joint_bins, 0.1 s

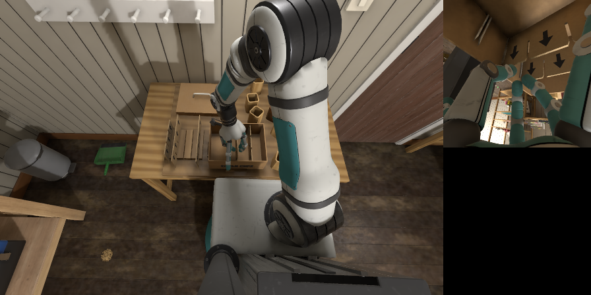R joints -28 32 124 -7 48 121, 355 135 142, -31 -27 -91, 9 -96 25, 14, tips 0 -15 146, 113 -37 129, 9 12 147, -9 13 147, -112 -36 129. Torso joints 759. Base. Camera 3 191 902, 42 1 -91, 4 -100 0

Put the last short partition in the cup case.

126 118 129 130 136 127 23 128 128 128 128 128 128 128 128 128 128 128 128 128 128 128 128 128 128 128
